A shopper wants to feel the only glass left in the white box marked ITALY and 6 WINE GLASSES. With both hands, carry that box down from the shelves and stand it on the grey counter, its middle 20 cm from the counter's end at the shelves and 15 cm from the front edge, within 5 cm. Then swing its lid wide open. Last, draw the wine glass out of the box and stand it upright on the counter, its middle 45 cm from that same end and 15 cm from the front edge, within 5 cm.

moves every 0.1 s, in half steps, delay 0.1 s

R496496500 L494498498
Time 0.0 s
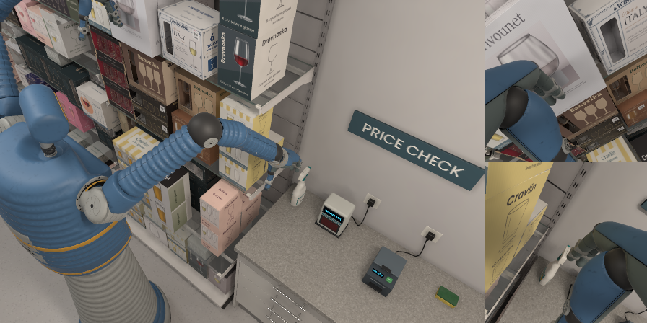C546 R561822538500600500562500579154t526483696i537667699m507668700r478668694e478685458 L356687620500600500438500421154t526517696i537333698m507332700r478331694e245680599

Rt511506502i500505498m500501500
Rt559542501i503524489m500514498r499506498 L496498500
R496496498t592589480i506545473m500536493r498519493 L496498500
Rt582629447i509554461m501555481r494546477
Rt519638425i507537470m501558468r494547474
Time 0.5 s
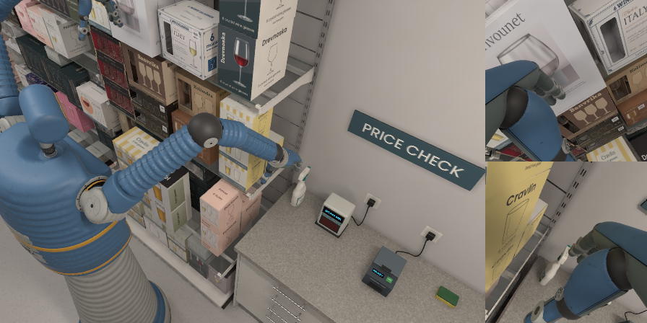C546 R561822539500600500562500578129t605541690i541697684m507693696r477681689e479685458 L357687620500600500438500421154t526517696i537333698m507332700r478331694e245680599

Rt474600440i504520481m501532478r494538472
Rt464552469i502509490m500516485r497520481
Rt483515492i501507492m500508491r498510489
Rt492504499i500503496
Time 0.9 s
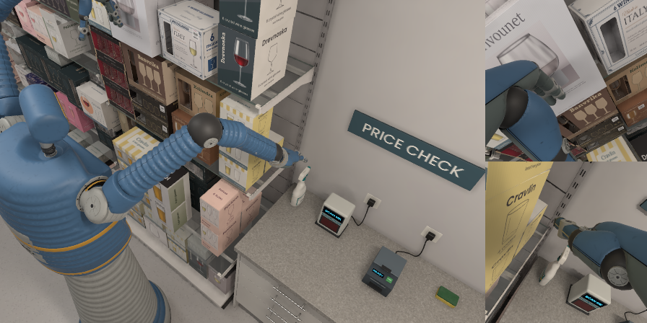C546 R561822538500600500562500578042t597662620i546721664m508739668r470729658e479685458 L356687620500600500438500421154t526517696i537333698m507332700r478331694e245680599

Rt499501499i501507491
Rt496502500e510514505
Rt499501499e514516495
Rt499501499e517518489
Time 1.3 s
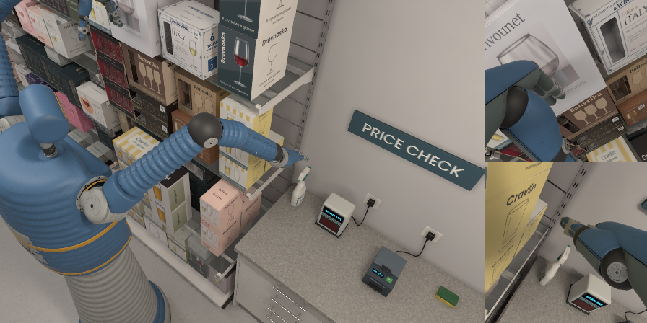C546 R561822538500600500562500579044t594664620i546724661m508744662r469731655e479685457 L356687620500600500438500421154t526517696i537333698m507332700r478331694e245680599

Rt501500499e517518489
Rt499501499e519520489
Rt498501500e519520489
Re519520489
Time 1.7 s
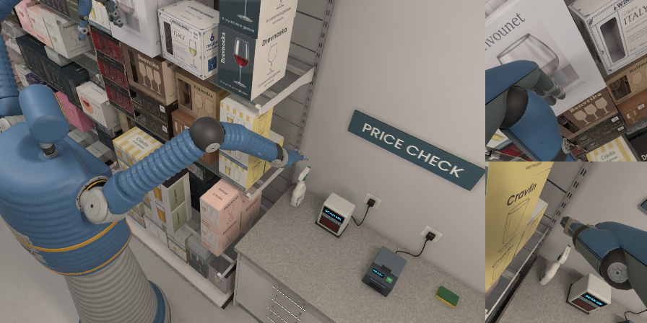C546 R561822538500600500562500579043t594665618i546724661m508744662r469731655e481686453 L356687620500600500438500421154t526517696i537333698m507332700r478331694e245680599

Rt499500500e517520489
Rt502499500e517520489
Rt501500500e519522487
Rt499500500e519522487
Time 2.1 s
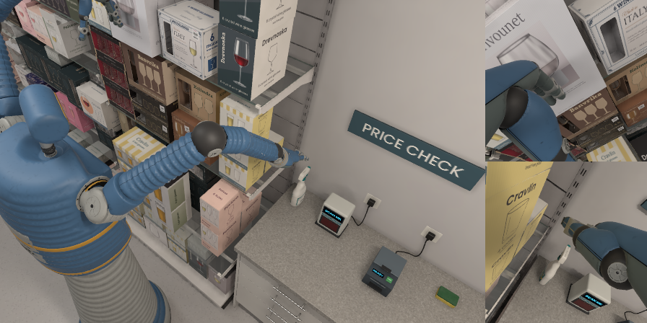C546 R561822538500600500562500579043t594665618i546724661m508744662r469731655e483688449 L357687620500600500438500421154t526517696i537333698m507332700r478331694e245680599

Re519522487
Rt496502500e519524485
Rt492503500e519524485
Rt498501500e519526483
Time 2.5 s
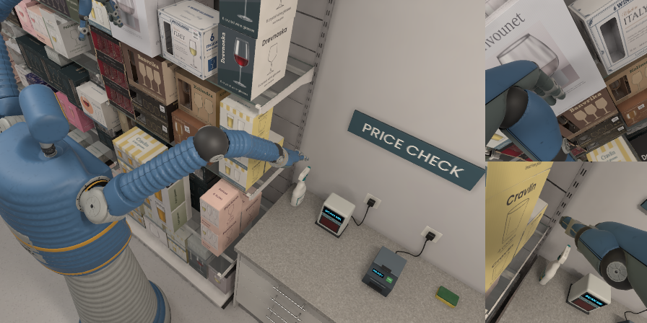C546 R561822538500600500562500579043t594665618i546724661m508744662r469731655e484689445 L357687620500600500438500421154t526517696i537333698m507332700r478331694e245680599

Re521528481
Rt502499500e522530479
Re524532478
Re524534476
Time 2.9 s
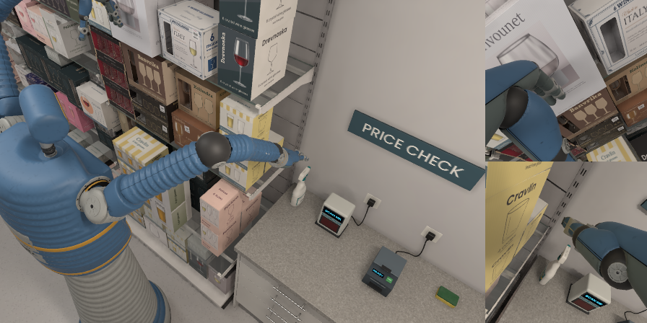C546 R561822538500600500562500579043t592665618i546724661m508744662r469731655e487692441 L357687620500600500438500421154t526517696i537333698m507332700r478331694e245680599

Re526536474
Re526540472
Re528544468
Re529550466
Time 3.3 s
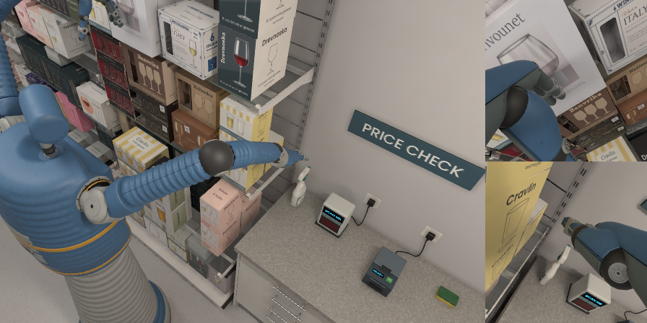C546 R561822538500600500562500578043t592665618i547724661m508744662r469731655e490696435 L357687620500600500438500421154t526517696i537333698m507332700r478331694e245680600

Re531554462
Re531560462
Re533566460
Re533572460
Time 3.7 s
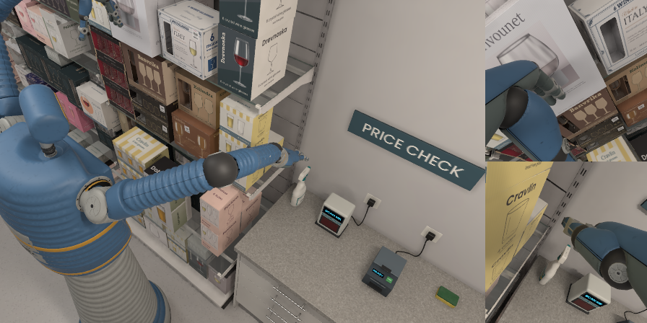C546 R561822538500600499562501578043t592665618i547724661m508744662r469731655e493703428 L357687620500600500438500421154t526517696i537333698m507332700r478331694e245680600

Re531574462
Re529576464
R494494498e526574468
R489482491504500502500e516554467 L496498496498498498500
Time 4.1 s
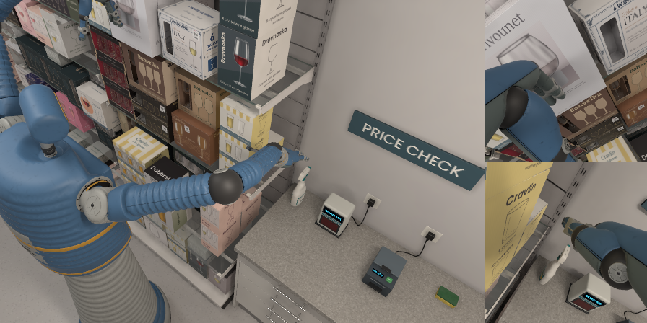C546 R562822538500600499562501578043t592665618i547724661m508744662r469731655e497714420 L357687620500600500438500421154t526517696i537333698m507332700r478331694e245680599

R481468481506502504500e507532464 L499496492496498496500
R470446468507504509500e496516450 L501496486494496494500
R459426455509506511500e489512433 L503494482493496489500
R450406444511508515500e484514419 L508494476491494487500
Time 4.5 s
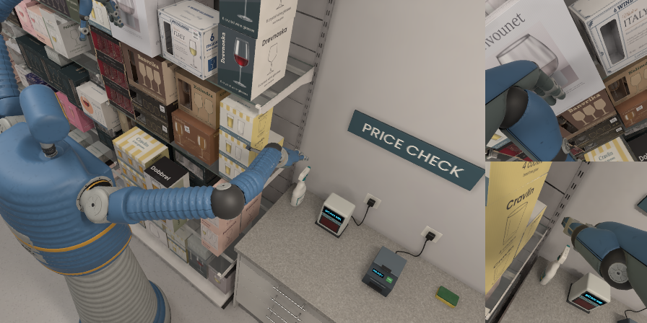C546 R559817535498600502563500577043t592665618i547724661m508744662r469731655e497718409 L358687619502600498439499421154t526517696i537333698m507332700r478331694e245680600

R442394436511508517500 L512494473491492485500
R441388432513508521500 L516492469487490483500
R439388429510508523500e478544414 L519492465485488481500
R439388429510508523500e483564425 L521494463483488481500
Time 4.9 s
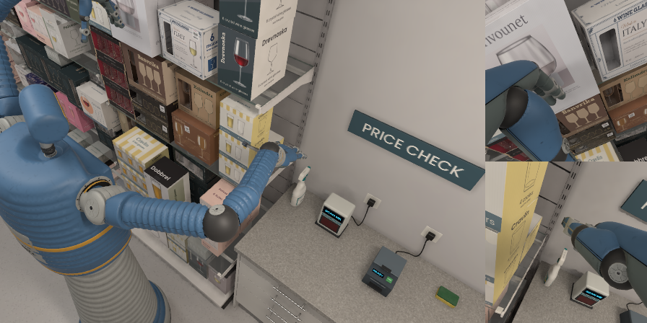C546 R550800526491599511567498574043t592665618i547724661m508744662r469731655e492724390 L361686614510599492443500418154t526517696i537333698m507332700r478331694e243681600

R439388429508508523500e489584435 L523494464485488481500
R437388429508508523500e492586449 L521494463483488479500
R437388429508508525500e493574463 L521494463483488479500
R437388427508506525500e490558469 L519494463483488479500
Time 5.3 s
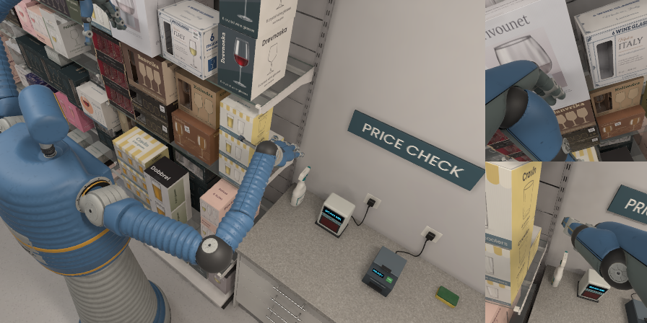C546 R541782515482596520572499569043t592665618i547724661m508744662r469731655e490742377 L366685607522596485449498414154t526517696i537333698m507332700r478331694e242682600

R435386429508506523500 L521494463483488479500
R432386435510506523500 L521492463483490479500
R430386441510506525500 L525494464483490479500
R425386451510506525500 L525494466483488479500
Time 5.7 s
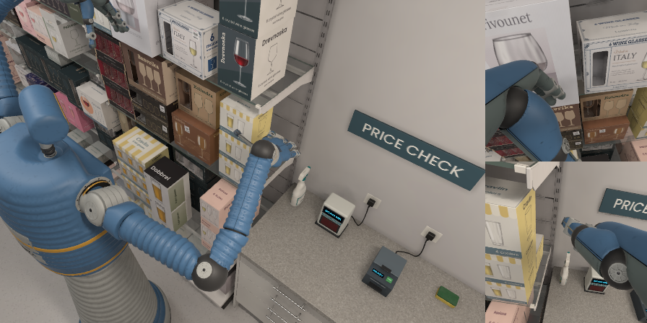C546 R531764504473592529576501565043t592665618i547724661m508744662r469731655e487752372 L371685601534591478455496411154t526517696i537333698m507332700r478331694e240683600

R421386458512506525500 L526494468483488479500
R414386468512508525500 L526494468483488479500
R409388477514508525500 L526494468483488479500e507512515
R405390489514508527500 L526496468483488479500e512518523
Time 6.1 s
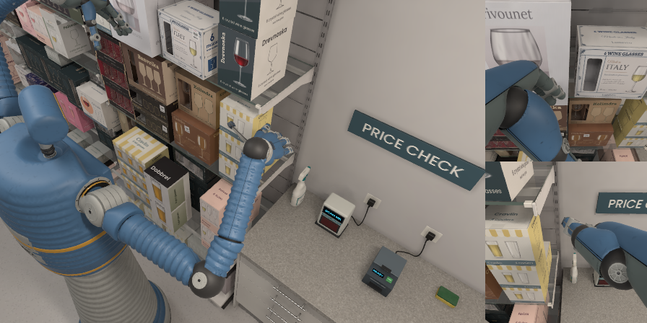C546 R519746498464585539579506561043t592665618i547724661m508744662r469731655e486754370 L377684595546585473460493409154t526517696i537333698m507332700r478331694e239684600

R402392499514508527500 L526496470483488479500e512516523
R397396513516508527500 L528496472483490479500
R394402524516508525500 L530496470483490479500
R391408536516508525500 L532496470483490479500
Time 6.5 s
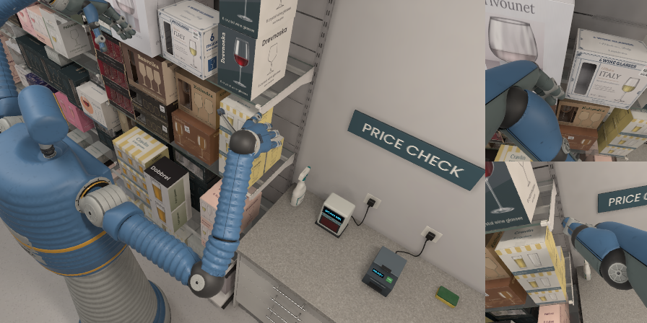C546 R503729498456575549582511556043t592665618i547724661m508744662r469731655e486750370 L383683590558576470466489407154t526517696i537333698m507332700r478331694e240686602

R393414544516508525500e507458513 L532496470483488479500
R392420552518508525500e509462517 L532496472483488479500
R391424562518510525500 L532496472483488479500
R384426576520510526500 L534496472483488479500
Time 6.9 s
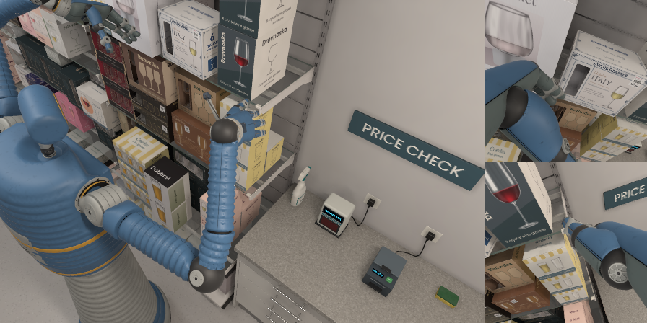C546 R488716505451566558584517552043t592665618i547724661m508744662r469731655e486744372 L390682585568566468471484406154t526517696i537333698m507332700r478331694e240686602

R382430582518510523500 L534496474483488479500
R390438582518510523500 L532496474483488479500
R394440581518510523500 L532496474483488479500
R396444581519508521500 L534496472483490479500
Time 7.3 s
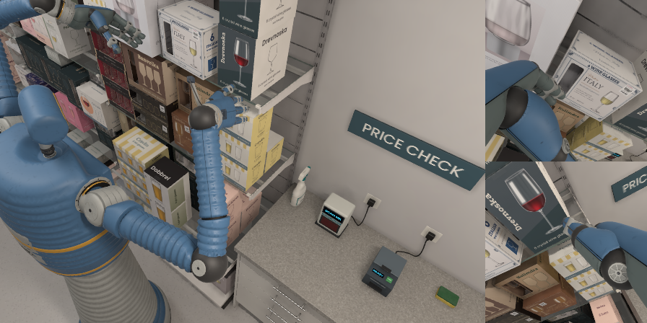C546 R470705519448553567585523548043t592665618i547724661m508744662r469731655e488734377 L397681581578554467475479406154t527517696i537333698m507332700r478331694e241685602

R396444581519508521500 L534498470483490479500
R396444581519510521500e505430544 L534498470483488479500
R394444581519510521500e502424552 L534498470483488479500
R394444583519510521500e500420556 L534496472483488479500
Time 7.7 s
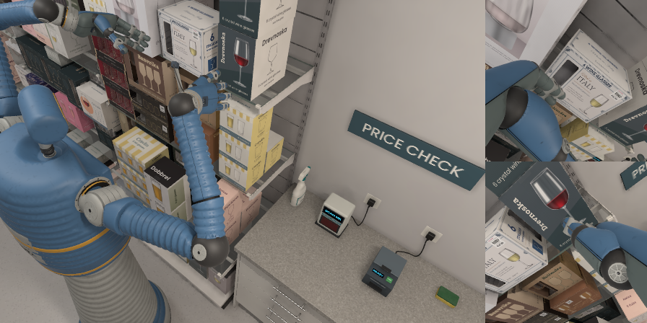C546 R454695532447541574585529545043t592665618i547724661m508744662r469731655e488722384 L404680577585541468479473406154t527517696i537333698m507332700r478331694e243682601

R394444583519510521500e496414560 L532496472483488479500
R394444583519510521500e489410563 L530496474485490481500
R396444581519510519500e483406565 L526498478487490483500
R403450573517510519500e479410565 L522498479489492485500
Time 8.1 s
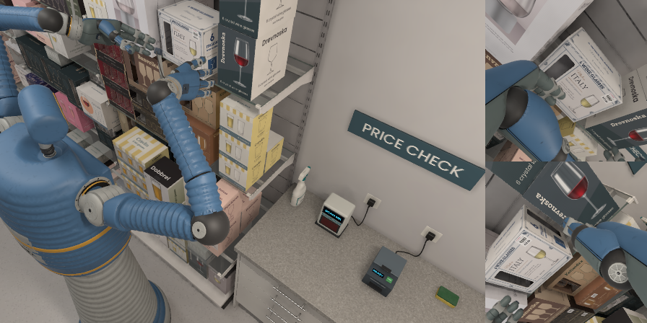C546 R438686546448528581584535543043t592665618i547724661m508744662r469731655e487707394 L411679573591529471481467408154t527517696i537333698m507332700r478331694e246679599

R413454566515508517500e478420561 L517498483491494489500
R430464551513506513500 L511496485493496491500e524496504
R449472538509504509500 L507496488494496494500e523502512
R468482522
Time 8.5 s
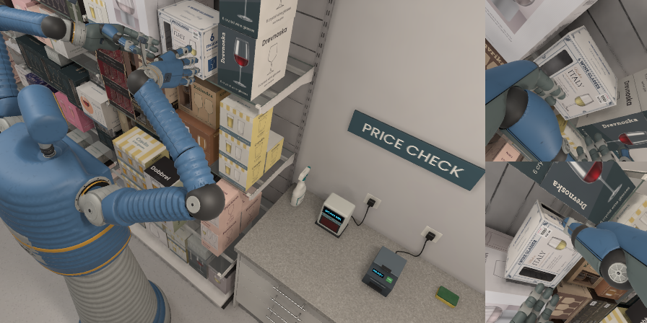C546 R425679557450517585582539541043t592665618i547724661m508744662r469731655e483695402 L414679571594521473482463409154t527517696i537333698m507332700r478331694e249677598

R485490509504502504500 L502498496
L500498496
hold
hold
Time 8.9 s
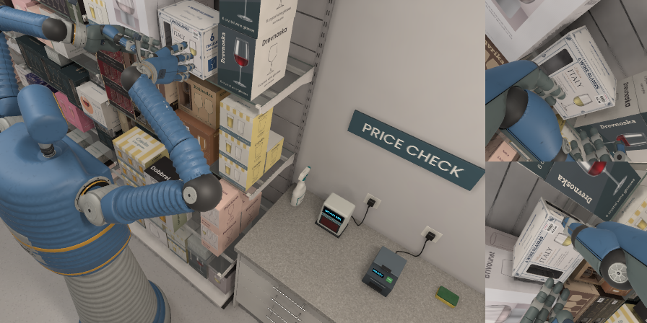C546 R423677560450515585582540541043t592665618i547724661m508744662r469731655e482693403 L415679570594520474483462409154t527517696i537333698m507332700r478331694e250677599

hold
hold
R494496500
R492494499 L492496499
R490494499 L490494499
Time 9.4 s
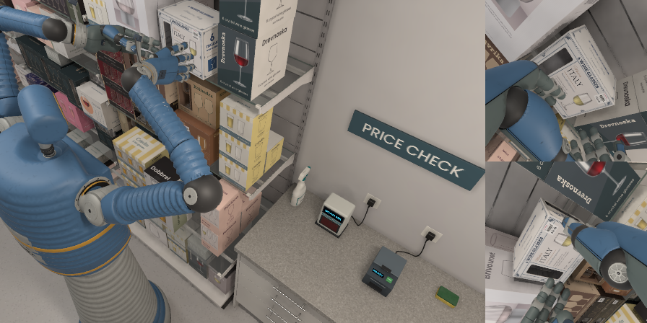C546 R423677559450514585582540541043t592665618i547724661m508744662r469731655e482693403 L415679570594520474483462409154t527517696i537333698m507332700r478331694e250677599

R490494497
hold
hold
hold
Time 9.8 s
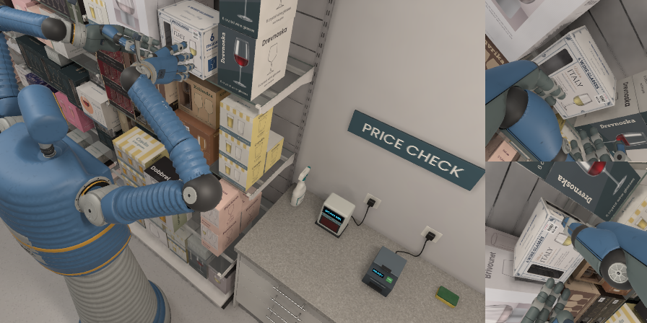C546 R422677559450514585582540541043t592665618i547724661m508744662r469731655e482693403 L414678570594520474483462409154t527517696i537333698m507332700r478331694e249678599

hold
Li500499500
Lt528486503i501489496m500495500r500499500
Lt576439495i504468484m500474495r499488496
Lt595392467i508449467m500451485r496466486
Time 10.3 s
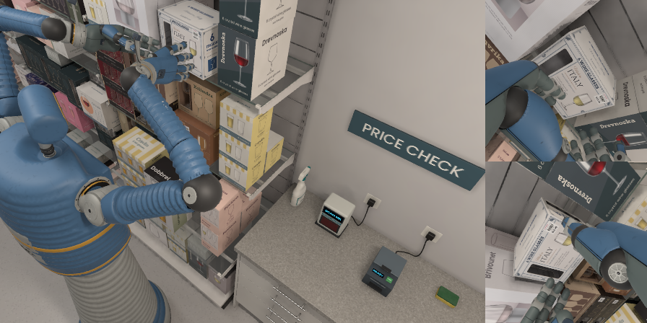C546 R422677559450514585582540541043t592665618i547724661m508744662r469731655e482693403 L414678570594520474483462409154t542511699i537329697m507329700r478331694e249678599

Lt561361436i508451462m501437470r494457479
Lt495372427i506468472m501457475r494459475
Lt466419451i503486486m501476481r495471476
Li501494493m500489489r497483483
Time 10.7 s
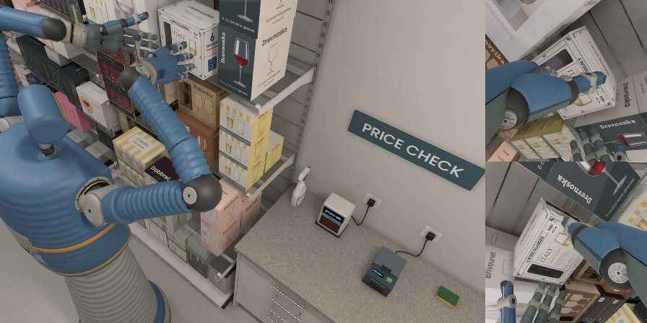C546 R422677559450514585582540541043t592665618i547724661m508744662r469731655e482693403 L414678570595520474483462409058t617355629i546277662m508264672r472282669e249677599

Lt485491497i501495494r498491490
R498498500 L498498500t498499499i500496495
R505496508 L505498508t499500500i500498497
R515496521 L516496523t499499500i500499498
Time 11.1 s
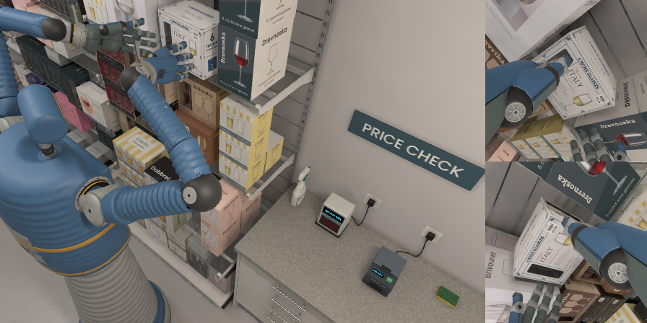C546 R422677559450514585582540541043t592665618i547724661m508744662r469731655e482693403 L414678570594520474483462409047t594336619i547271655m508256663r469269655e250678599

R529496540 L531496542500502500500t498499499i500500499
R540498555 L542496557
R550498564e515504541 L549498566
R550498562e515504541 L548498564
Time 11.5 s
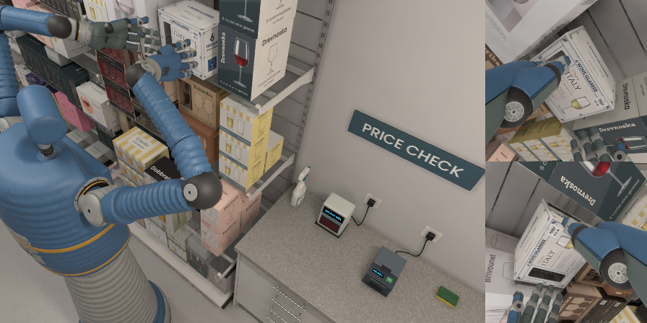C546 R427677566450515585582540541043t592665618i547724661m508744662r469731655e483692408 L420678577594521473482462409046t592335618i547271654m508256663r469269655e254679602

R542496551e513504537 L540498551
R533494538 L531496536
R520496526 L521494520
R509494519i500505493 L514494507
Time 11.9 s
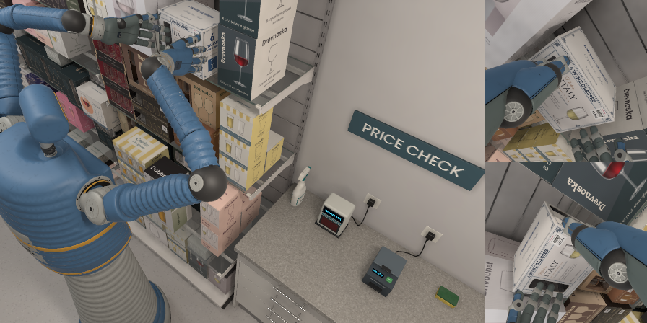C546 R435677575449515585582540542043t592665618i546724660m508744662r469731655e484693412 L428679586594521472481462409046t592335618i547271654m508255663r469269655e258680604

R499496516i501505492 L510494499
R493496518i501505492 L512496495
R487498519i501505492 L515498491
R483498515i501505492 L515498485
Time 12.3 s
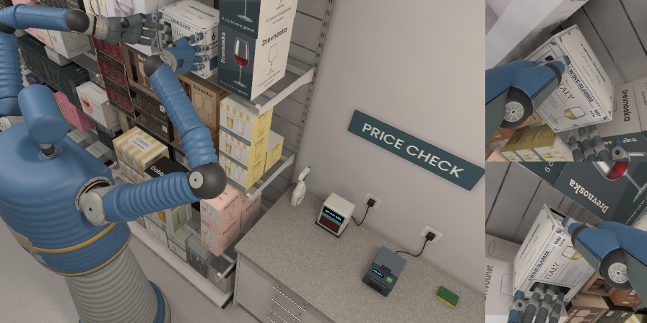C546 R436676577450515585582540541044t592665618i546726658m508744662r469731655e484691414 L431678585594520473482462409046t592335618i547271654m508255663r469269655e261678604

R484498497502496500500i501504491 L510498473500498498500
R486496475502494500500i501503492m500499501 L501496458500496498500i500501501
R489496453502490500500i501499497 L496496440500496498500i500502503
R492494439500488500500i500500499 L495494427500494500500m500502502
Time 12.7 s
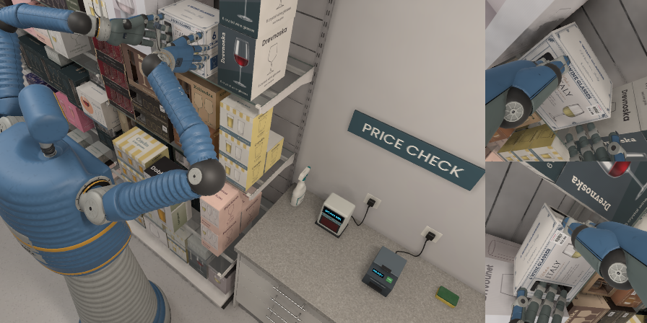C546 R435677578450515585582540541047t592665618i547730650m508746660r469731655e484692412 L432678583595520476484463408047t592335618i547270652m508254661r469269655e263675600

R496494438500490500500i500498505m500499502 L495494427500494500500m500502502
R500496446500492500500i499498505m500501500 L496496440500494500500
R498498466500494500500e515528489 L499498462
Ri500500501e512518501
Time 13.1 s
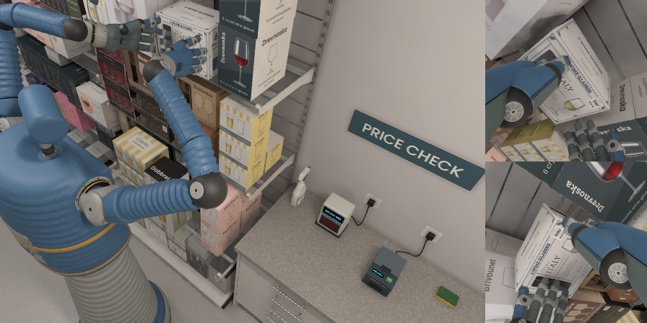C546 R434676567446514583580539545045t592665618i547728654m508745662r469731655e486697406 L432678572596520480488463408045t592335618i547272655m508256663r469269655e266669595

Li500500499m500499500
hold
Li500499499
Lm500500499
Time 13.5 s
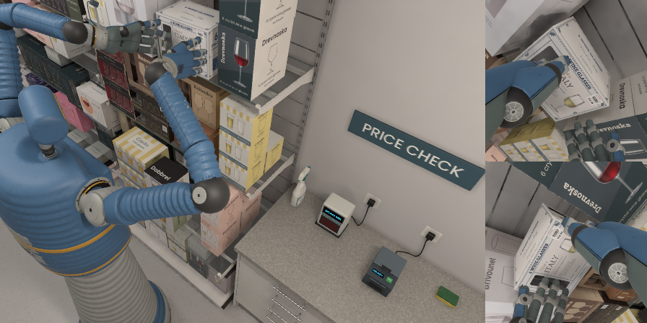C546 R434676568445514582579540546046t592665618i547729654m508745662r469731655e486698407 L433678572596520480488463408046t592335618i547272654m508254662r469269655e266669595

Lm500501500
Lm500500499
R499496492 L497496492
R498496494 L496496494
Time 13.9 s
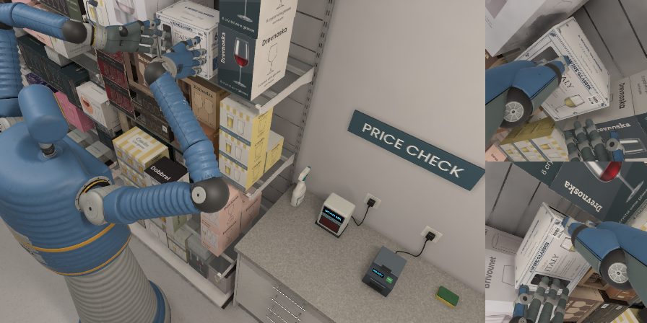C546 R434676566445514582579539546046t592665618i547729654m508745662r469731655e486698406 L432678571596520479488463408046t592335618i547271654m508255662r469269655e266669595

R496496496 L496496496
hold
hold
hold
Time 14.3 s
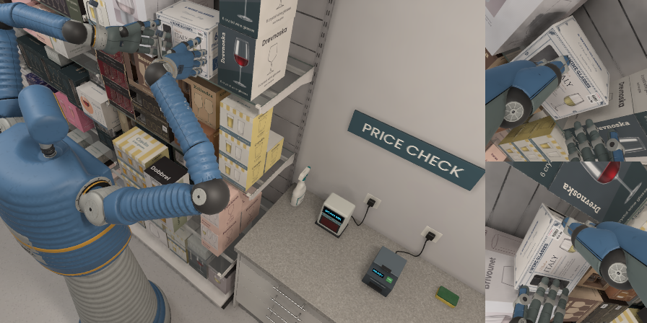C546 R434676566445514582579540546046t592665618i547729654m508745662r469731655e486699406 L433678570596520479488463408046t592335618i547271654m508255662r469269655e266669594

R494496498500500500500
hold
R498498500 L494498500
R502500506498502498500 L492500505500494500500
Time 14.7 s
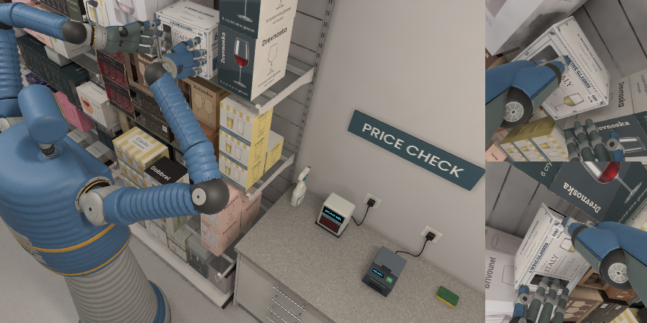C546 R434676566445514582579540546046t592665618i547729654m508745662r469731655e486699405 L433678570596520479488463408046t592335618i547271654m508255662r469269655e267669594

R507504515496504494500 L487504513500490500500
R511504521495504492500 L487506515500488500500
R514504525495504492500 L489508517500488500500
R516502531496504496500 L495506518
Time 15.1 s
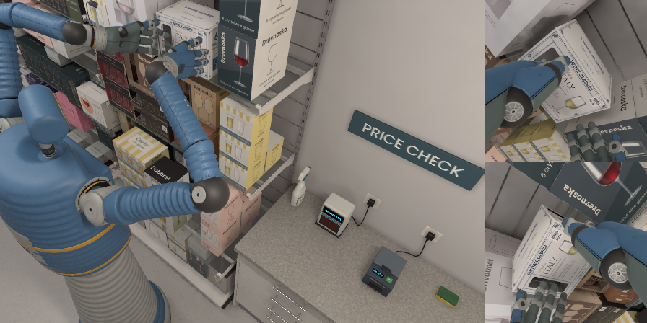C546 R436677568446517583581538545046t592665618i547729654m508745662r469731655e486697408 L432679572597520484492463407046t592335618i547271654m508255662r469269655e266667593

R520500535 L501504520500494500500
R521498540 L508502527500496500500
R523498544 L514500531
R523498544e507496539 L520500535e525514522
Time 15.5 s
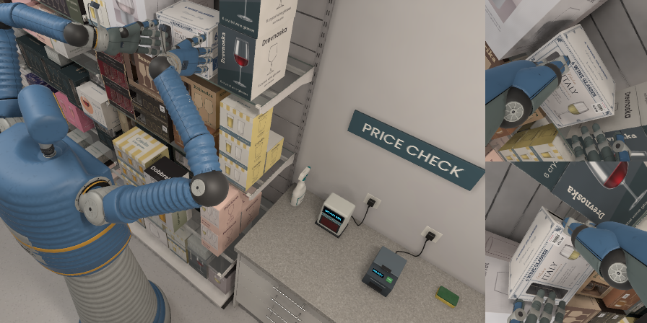C546 R440678574447519583582538543046t592665618i547729654m508745662r469731655e486695412 L433680576597520487496463407046t592335618i547271654m508255662r469269655e268667593

R519496541e507498539 L520500535
R512496531 L518500529
R502496522 L513496519
R493496514 L510496507
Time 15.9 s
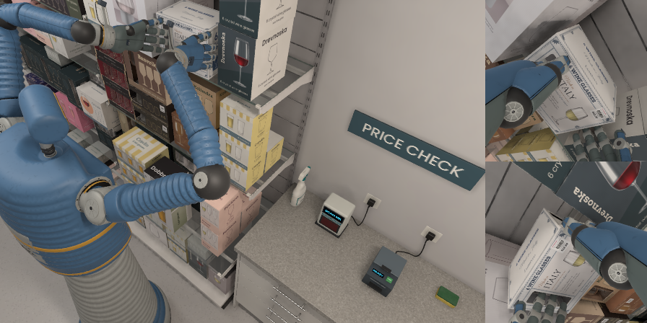C546 R444678581447519583582538543046t592665618i547729654m508745662r469731655e487694416 L437681582597520487496463407046t592335618i547271654m508255662r469269655e271669595

R483496509 L508496495
R479496509 L511496489
R477496510 L513496487
R481496509
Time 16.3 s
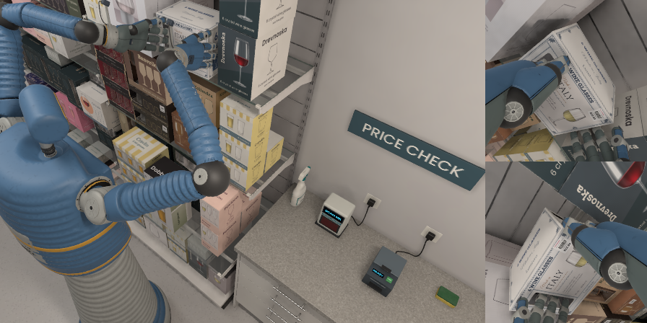C546 R443678582448519583582538543046t592665618i547729654m508745662r469731655e486693418 L439680581597520487496463407046t592335618i547271654m508255662r469269655e273668595

R484496505 L500498494
R478496492500502500500m500499501 L489496487500504498500i500502502m500501502
R471496480500504500500 L480496476498508498500m500502502
R462496467500506500500r500498502 L470496466498512498500i500503503m500502503
